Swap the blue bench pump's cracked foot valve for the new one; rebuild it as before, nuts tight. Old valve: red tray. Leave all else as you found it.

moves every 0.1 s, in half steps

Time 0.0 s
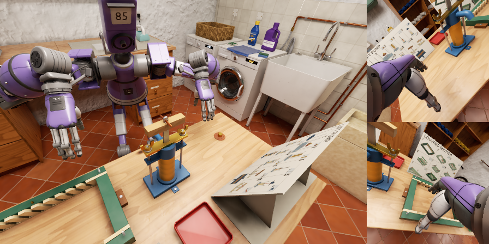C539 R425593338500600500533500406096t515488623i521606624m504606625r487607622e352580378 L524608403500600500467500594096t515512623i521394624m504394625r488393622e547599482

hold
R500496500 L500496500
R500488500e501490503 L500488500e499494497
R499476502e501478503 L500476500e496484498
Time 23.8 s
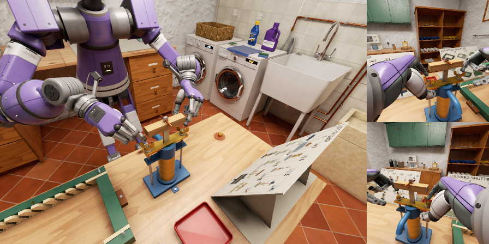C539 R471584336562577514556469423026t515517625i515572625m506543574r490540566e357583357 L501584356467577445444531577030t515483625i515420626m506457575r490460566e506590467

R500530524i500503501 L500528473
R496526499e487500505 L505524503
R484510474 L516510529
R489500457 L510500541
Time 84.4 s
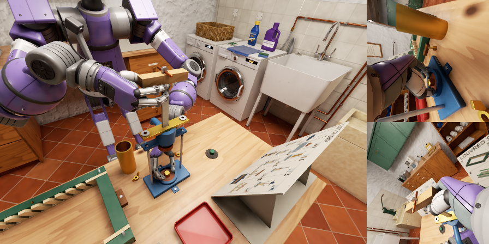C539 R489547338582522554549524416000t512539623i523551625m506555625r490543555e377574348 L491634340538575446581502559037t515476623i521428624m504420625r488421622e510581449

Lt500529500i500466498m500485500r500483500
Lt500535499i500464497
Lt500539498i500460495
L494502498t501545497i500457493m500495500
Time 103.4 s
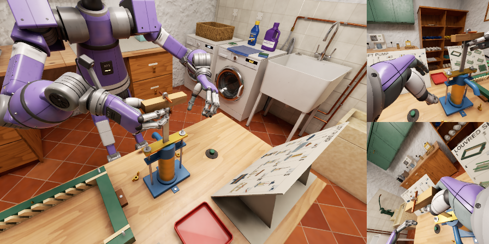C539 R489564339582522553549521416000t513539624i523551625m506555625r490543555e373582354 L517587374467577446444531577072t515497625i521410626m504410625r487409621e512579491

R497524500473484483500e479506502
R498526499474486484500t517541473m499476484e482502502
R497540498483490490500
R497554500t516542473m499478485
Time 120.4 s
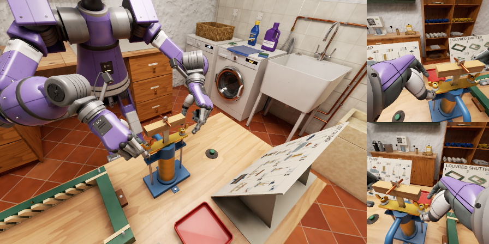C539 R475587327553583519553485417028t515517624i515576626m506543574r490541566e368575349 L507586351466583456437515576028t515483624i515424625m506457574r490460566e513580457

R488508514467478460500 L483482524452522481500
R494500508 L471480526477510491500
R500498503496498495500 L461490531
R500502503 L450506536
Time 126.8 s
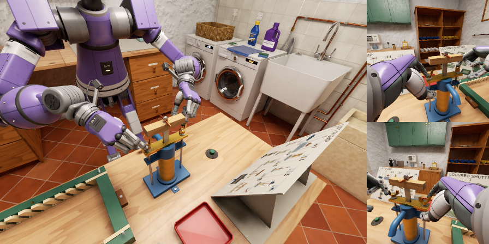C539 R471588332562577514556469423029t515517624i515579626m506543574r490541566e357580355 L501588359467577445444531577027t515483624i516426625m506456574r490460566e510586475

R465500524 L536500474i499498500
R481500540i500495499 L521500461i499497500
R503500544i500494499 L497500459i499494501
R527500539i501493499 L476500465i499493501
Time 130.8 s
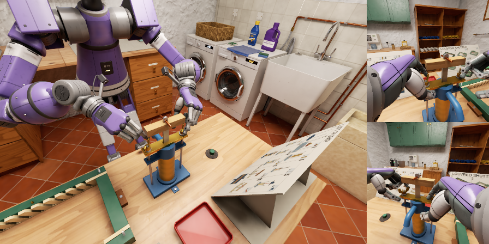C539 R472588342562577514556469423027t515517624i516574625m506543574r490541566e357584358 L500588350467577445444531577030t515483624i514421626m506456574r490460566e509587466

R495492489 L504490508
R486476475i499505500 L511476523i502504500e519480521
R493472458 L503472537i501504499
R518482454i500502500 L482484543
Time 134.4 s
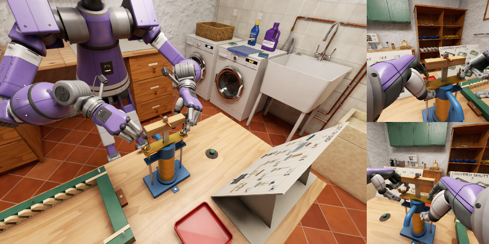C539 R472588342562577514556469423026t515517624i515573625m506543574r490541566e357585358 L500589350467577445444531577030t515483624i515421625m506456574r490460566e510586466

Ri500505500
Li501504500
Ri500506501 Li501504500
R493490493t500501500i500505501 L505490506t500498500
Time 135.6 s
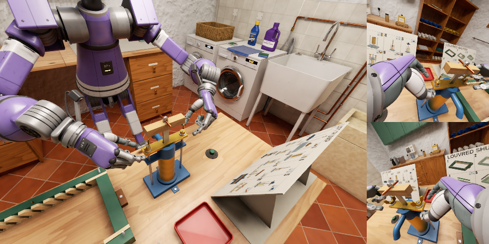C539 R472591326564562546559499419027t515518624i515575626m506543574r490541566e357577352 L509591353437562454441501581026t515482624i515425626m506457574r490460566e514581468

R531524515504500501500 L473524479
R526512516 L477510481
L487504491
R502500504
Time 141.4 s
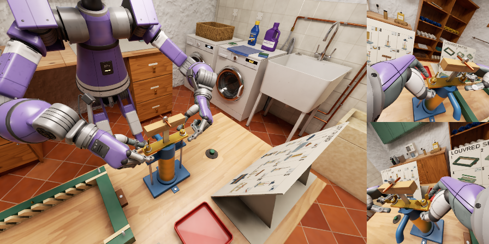C539 R476593329564562546559500419028t515518624i515576626m507544569r490541562e362579353 L506593350436561454441500581027t515482624i515424626m507457569r490458561e512583465

Rm500499505r500500504 Lm500499504r500501505
Rr500500502
Lm500500502
Rr500500501
R492498494 L510496507
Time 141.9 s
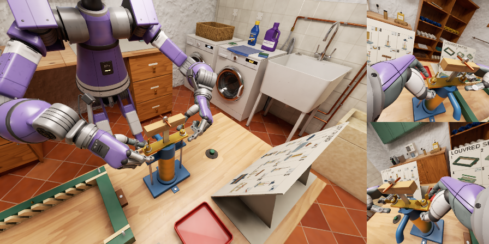C539 R476593329564562546559500419028t515517624i515576626m507543574r490540566e362579353 L506593350436561454441500581028t515483624i515424626m507457574r490459566e512583465

R474492484 L523488519
R466480478497500500500 L526476529499500494500
R472462485490502500500 L510462531498498486500
R490458500477502501500 L482460529495496472500
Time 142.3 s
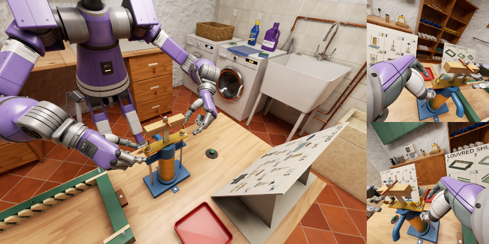C539 R471589325564563544558498419028t515517624i515576626m507543574r490541566e358577352 L509589355439564453441503580028t515483624i515424626m507457574r490459566e515581469

R508468516463504503500 L451470527492496460500
R524480529455504505500 L435482522491496454500
R530484534452504505500 L436486518491496457500
R526492529460504504500 L450494511493498468500
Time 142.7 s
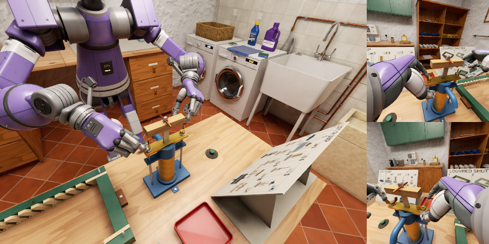C539 R474584329563575522557475421028t515517624i515576626m507543574r490541566e359578352 L499584360462576447442526578028t515483624i515423626m507457574r490459566e513583474

R517506514 L473508503496500485500
R508520506 L490520497
R503530502500500500500 L498530499
R490528503 L507526497
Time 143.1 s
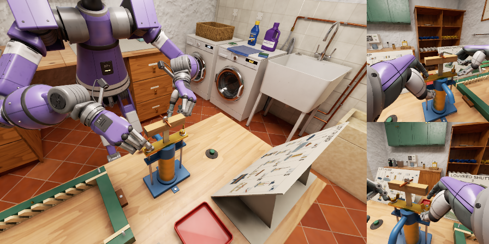C539 R477587331562577514556469423028t515517624i515576626m507543574r490541566e361581354 L496588360467577445444531577028t515483624i515423626m507457574r490459566e511585475

R469516505 L520514497
R460504508 L526504494
R469500512 L529502494
R481500516i500497499 L527502490
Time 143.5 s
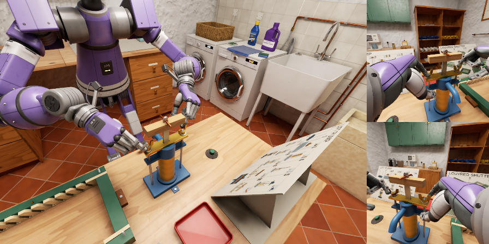C539 R470589333562577514556469423029t515517624i515580626m507543574r490541566e355581356 L500589359467577445445531577027t515483624i516425626m507457574r490459566e511584475

R492500519 L523502485
R498500520i500493499e494500501 L514500480
R503498524i501491499 L505500479i498495500
R507498525i502489499 L498502479i498491500
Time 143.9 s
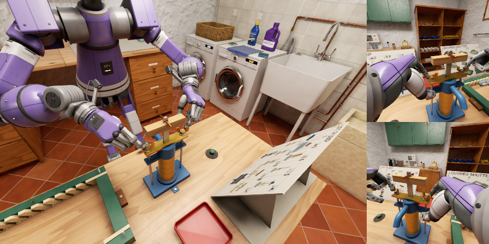C539 R469589336562577514556469423031t515517624i513584625m507543574r490541566e353581356 L503589356467577445444531577024t515483624i516431625m507457574r490459566e512584473

R513498526i503486499 L492502477i498488501
R514498525i503484499 L486504475i499486501
Ri504484499 L480504473i499483502
Ri501492500 L477504474i499481502
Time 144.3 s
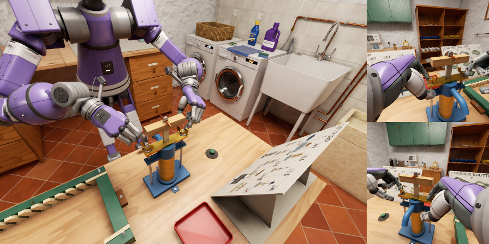C539 R472589341562577514556469423024t515517624i516570624m507543574r490541566e355583357 L503589354468577445443531576023t515483624i515434623m507457574r490459566e511585469

Ri499504501 Li499479503
R497502493i499507501 L478504479i499476503
Li500474502
Ri500503500 Li500473502
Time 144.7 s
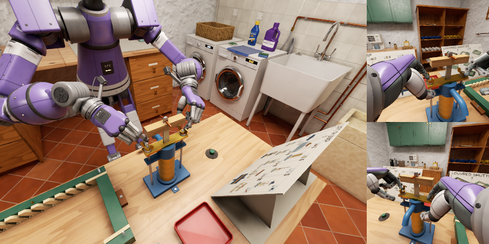C539 R472589341562577514556469423027t515518624i515575625m507543574r490541566e355583357 L503589354469577445443531576023t515483624i515433624m507457574r490459566e511586469

Li500471501
Li501470501
Li501468500
Li502467500
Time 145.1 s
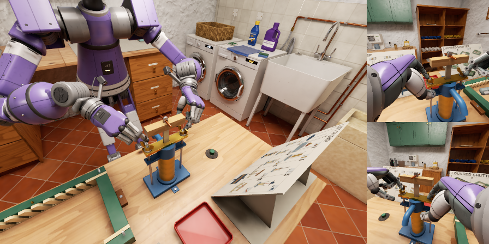C539 R471589341562577514556469423027t515518624i515576625m507543574r490541566e355583357 L503589354469577445442531576024t515483624i515432624m507457574r490459566e511586469

Li502465500
Li503465499
R497506490 Li503464499
R498508486 Li504464498
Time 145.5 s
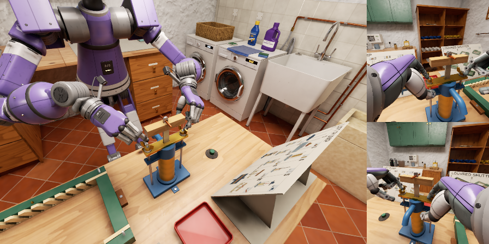C539 R471589341562577514556469423027t515518624i515576625m507543574r490541566e355583357 L502589354469577445442531576024t515483624i514430625m507457574r490459566e510586469

Li504463498
Li505462497
R497504490 Li505461497
Li506462497
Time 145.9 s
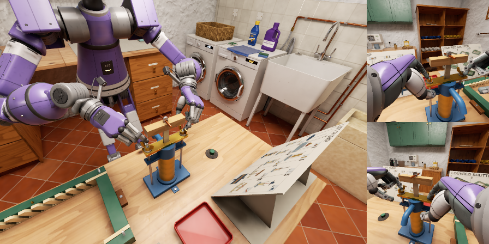C539 R471589340562577514556469423027t515518624i515576625m507543574r490541566e355583357 L502589354469577445443531576025t515483624i515429624m507457574r490459566e510586469

R497502490 L486504475
R493486485i499501500 L493502490i506462497
R486468478i499501501 L501500506i506462498
R482474467 L511498508i506465497
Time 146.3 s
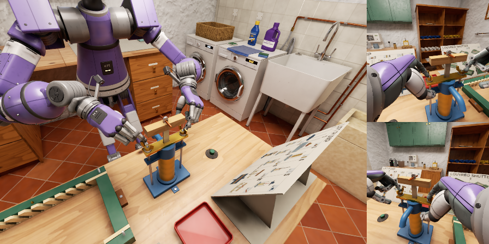C539 R470586338562577514556469423027t515517624i515575625m507543574r490541566e354581356 L502589355468577445443530576028t515483624i517423625m507457574r490459566e511585471

R479496461i499503500 L520498502
R486522468i499502500 L521498491i501472496
R497532483 L519500484e507492490
R502528494i500499500 L514500483i497474497e505494489
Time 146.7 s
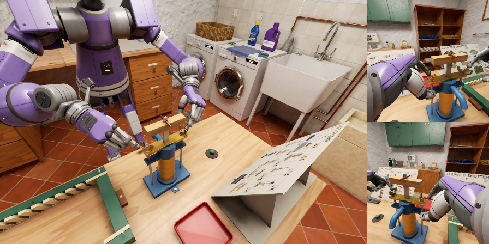C539 R467588333562577514556469423028t515517624i514577626m507543574r490541566e351579355 L503589356466577446445531578029t515483624i521421626m507457574r490459566e512583473

Li495473497
Li494472497
Li493472496
R504502498 Li493471496
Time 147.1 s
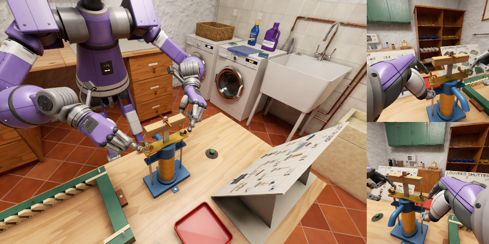C539 R467590333562577514556469423028t515517624i514576626m507543574r490541566e351580356 L505589355467577445445531577039t515483624i516402625m507457574r490459566e513583472

Li497511501
Li500524503
Li502523502
Li501512500
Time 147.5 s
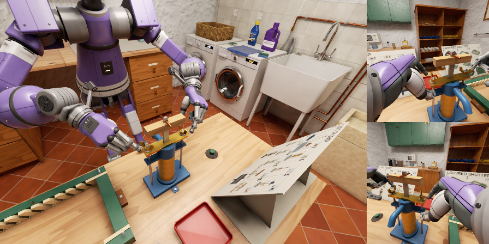C539 R467590333562577514556469423028t515517624i514576626m507543574r490541566e351580356 L505589355467577445444531577030t515483624i514419626m507457574r490459566e513583472

R502498504 L500500500i501505500
R500496507 L499500502
R500496507 L498500503
L499500502
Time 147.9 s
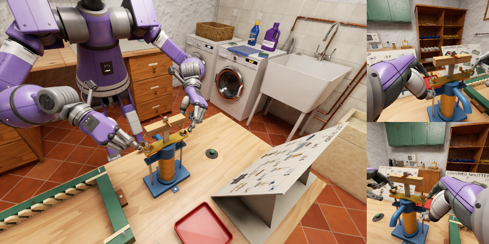C539 R467589334562577514556469423028t515517624i514576626m507543574r490541566e351580356 L505589355467577445444531577028t515483624i515424626m507457574r490459566e513583472

hold
hold
R503500510 L493500495
R506500519 L489500492
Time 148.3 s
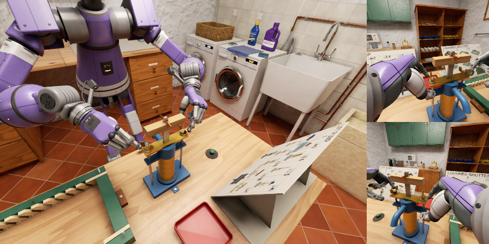C539 R468589335562577514556469423028t515517624i514576626m507543574r490541566e351580356 L504589354467577445444531577028t515483624i515424626m507457574r490459566e513583472

R508500523 L487500491
R508500520 L491500491
R509500521i502498500 L491500491
R512500521 L487500491
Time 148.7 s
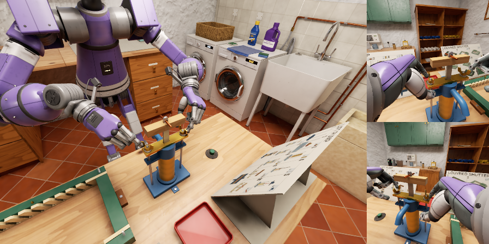C539 R468589337562577513555469422030t515517624i513581625m507543574r490541566e352582357 L503589353468577445444531577027t515483624i514426625m507457574r490459566e512584470

R514500522i503494500 L485502490i501498500
R515500523i503493500 L480502486i502497500
R517500524i504492500 L479502485i502497501
R519500526i504490500 L477502484i502496501
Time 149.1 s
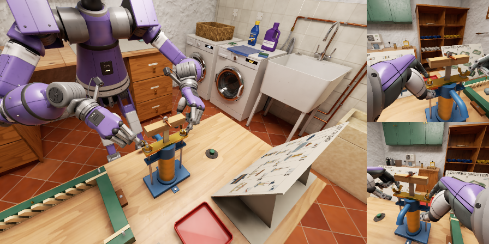C539 R468589338562578511553469421030t515517624i513582625m507543574r490541566e353583358 L502589352469578445443531576026t515483624i514426624m507457574r490459566e511585468

R520500524i504489499 L477502484
Ri505488499 L478502487i503495501
Ri505487499
Ri505486500 L481500492
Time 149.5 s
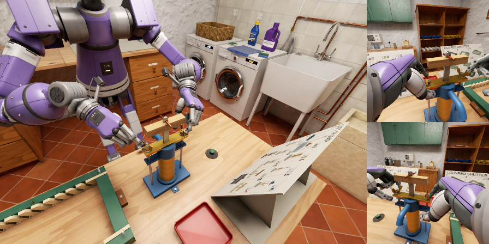C539 R469589338562578511552469421030t515517624i513581625m507543574r490541566e354584358 L502589351469578445442531576028t515483624i514423625m507457574r490459566e510586467

Ri505485500 Li504498502
Ri506484499
Ri506484499
Ri506483499 Li505499501
Ri506482498 L481502492
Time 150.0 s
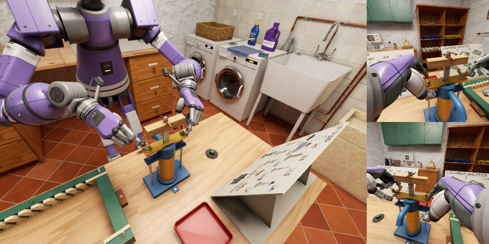C539 R469589338562578511552469421029t515517624i513580625m507543574r490541566e354584358 L502589351469578445442531576028t515483624i513423625m507457574r490459566e510586467

R519500528i507482498 L477502491i506499501
R522500531i507481498 L473502490i506500501
R523500533i507480498 L470500491
R523500533 L471500492
